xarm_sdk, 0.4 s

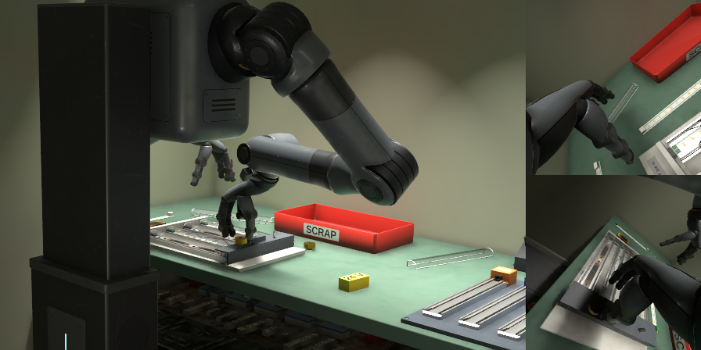R 342 89 923, 0 0 -100, 9 100 0, 48, tips 16 12 124, 26 76 124, 6 76 124, -13 40 66. L 540 362 986, 1 -1 -100, -100 10 -1, 96, tips 17 13 122, 29 -106 123, 6 -107 125, -18 -107 121. Base. Camera -889 -1035 1331, 75 64 -16, 65 -76 2
right.set_servo_cartesian([342.4, 89.5, 922.5, 179.9, 0.1, 174.6])
right.set_gripper_position(425)
right.move_thumb(15.8, 11.6, 123.6)
right.move_index(26.2, 76.0, 124.4)
right.move_middle(5.6, 76.2, 124.3)
right.move_ring(-13.1, 40.4, 66.4)
left.set_servo_cartesian([540.0, 361.9, 986.0, -179.6, -0.4, -95.6])
left.set_gripper_position(850)
left.move_thumb(16.9, 12.7, 122.0)
left.move_index(29.1, -106.0, 123.5)
left.move_middle(5.6, -107.1, 124.5)
left.move_ring(-18.0, -107.0, 121.0)
base.move(0.0, 0.0, 0.0)

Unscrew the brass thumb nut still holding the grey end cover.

right.set_servo_cartesian([310.9, 97.4, 923.2, 179.9, 0.0, 174.5])
right.set_gripper_position(351)
right.move_thumb(17.4, 19.8, 123.4)
right.move_index(26.3, 76.1, 124.3)
right.move_middle(5.6, 76.4, 124.5)
right.move_ring(-13.2, 40.4, 66.6)
left.set_servo_cartesian([539.8, 362.3, 986.0, -179.6, -0.4, -95.7])
left.move_thumb(16.8, 12.6, 122.0)
left.move_middle(5.6, -106.9, 124.6)
base.move(0.1, 0.0, 0.1)
